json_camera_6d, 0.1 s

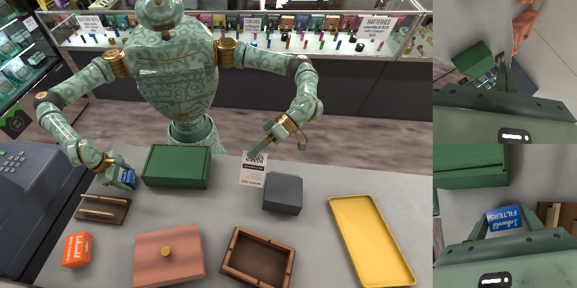R -330 134 856, 42 52 74, 8 80 -60, 69. L 109 30 704, -75 64 16, -17 5 -98, 0. Base. Camera 1601, -6 -63 -78
{"right": {"position": [-0.330, 0.134, 0.856], "rotation": [0.902, -0.314, -0.295, 0.080, 0.795, -0.601], "gripper": 0.069}, "left": {"position": [0.109, 0.030, 0.704], "rotation": [0.640, 0.765, -0.074, -0.171, 0.049, -0.984], "gripper": 0.000}, "base": [0.000, 0.000, 0.000]}

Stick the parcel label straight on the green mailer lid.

{"right": {"position": [-0.330, 0.127, 0.847], "rotation": [0.902, -0.314, -0.296, 0.079, 0.794, -0.602], "gripper": 0.069}, "left": {"position": [0.098, 0.028, 0.706], "rotation": [0.643, 0.763, -0.072, -0.168, 0.049, -0.985], "gripper": 0.000}, "base": [0.000, 0.000, 0.000]}
